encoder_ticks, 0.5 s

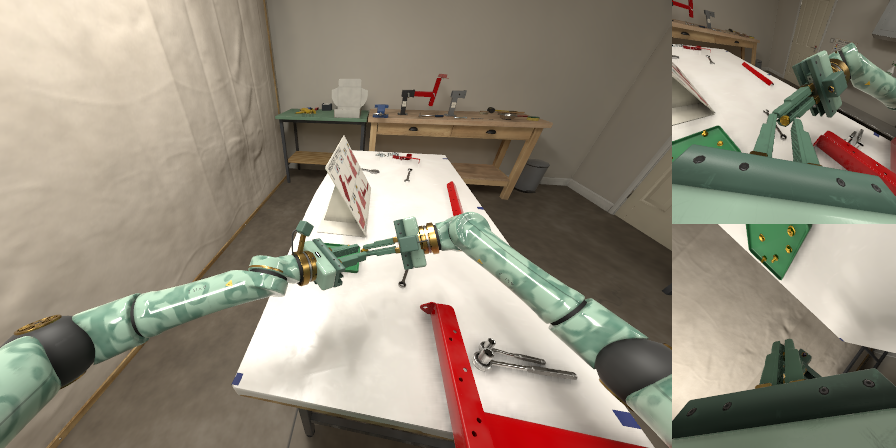R joints 61 35 -47 84 129 -68 -96, 587 -80 167, 15 92 -37, -62 -20 -76, 5. L joints 69 32 -77 101 34 -15 -142, 569 -50 174, 50 -85 -17, -86 -51 1, 21. Torso joints 278. Base. Head 0 35. Camera 179 0 530, 82 0 -57, 0 -100 0
2738,2448,1514,2999,3519,1279,960,5,2828,2407,1176,3202,2436,1877,431,21,278,0,0,2048,2049,2447

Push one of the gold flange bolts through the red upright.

2738,2448,1514,2999,3520,1279,960,0,2835,2400,1169,3192,2439,1883,429,21,278,0,0,2048,2049,2447
